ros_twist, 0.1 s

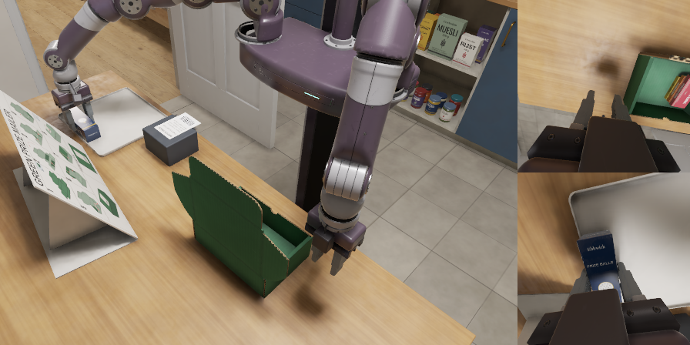R 463 -551 855, -1 0 -100, -100 5 1, 49. L 418 330 956, 0 0 -100, -1 -100 0, 34. Base. Camera 864 532 1617, -55 -48 -68, -68 73 3

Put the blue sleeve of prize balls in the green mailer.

right_twist: {linear: {x: 0.000, y: 0.000, z: 0.000}, angular: {x: 0.00, y: 0.00, z: 0.00}}
right_gripper: {position: 0.036}
left_twist: {linear: {x: 0.000, y: 0.000, z: 0.000}, angular: {x: 0.00, y: 0.00, z: 0.00}}
left_gripper: {position: 0.034}
cmd_vel: {linear: {x: 0.000, y: 0.000}, angular: {z: 0.00}}
